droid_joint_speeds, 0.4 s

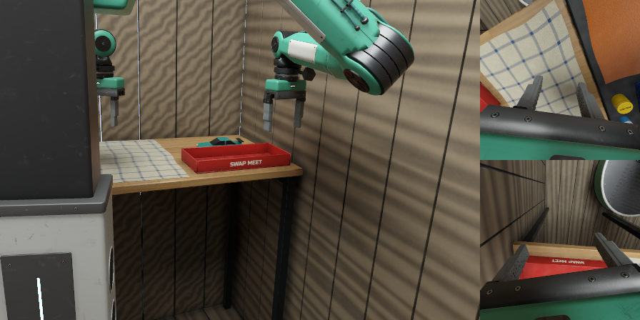R joints -28 45 19 119 48 -95 -20, 324 -502 165, -1 0 -100, -47 88 0, 104. L joints 42 14 -74 98 45 -97 51, 456 -22 145, 0 0 -100, 39 92 0, 54. Torso joints 871. Base. Camera -715 -153 373, 94 -21 -28, -20 -98 5

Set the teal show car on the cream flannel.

[1.00, 0.13, -0.98, -0.51, -0.02, 0.06, -0.77, 0.09, -0.04, 0.05, -0.33, 0.09, -0.07, 0.21, -0.60, 0.72, 0.000, 0.000, 0.000, 0.000]
